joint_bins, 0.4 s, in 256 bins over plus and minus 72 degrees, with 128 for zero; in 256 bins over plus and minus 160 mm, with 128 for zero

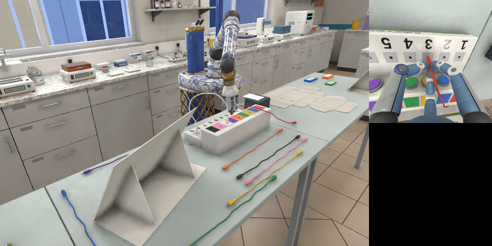R joints 28 45 -20 93 29 51 -127, 450 -306 89, 6 14 -99, 44 89 15, 3, tips 0 -12 146, 7 4 147, -7 4 147. Torso joints 583. Base. Camera 1213 -1289 593, -70 58 -42, 66 75 -4

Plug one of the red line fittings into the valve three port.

127 128 128 128 127 127 129 2 128 124 132 133 135 131 128 128 128 128 128 128 128
